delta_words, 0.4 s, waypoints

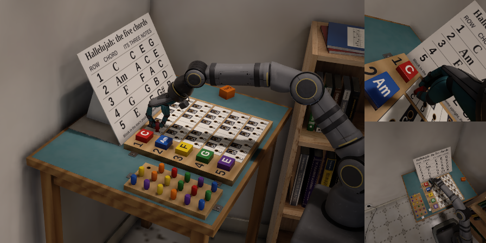R -14 871 1398, 0 100 0, -95 0 30, 9, tips 12 28 104, 20 50 105, 5 50 105. Base. Camera 918, 4 52 85, 100 -7 0

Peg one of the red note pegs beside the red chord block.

R right 1 down 9 near 2 tipaway 4 tipleft 1 close 9t501504499i500498499m500497499 B500500500
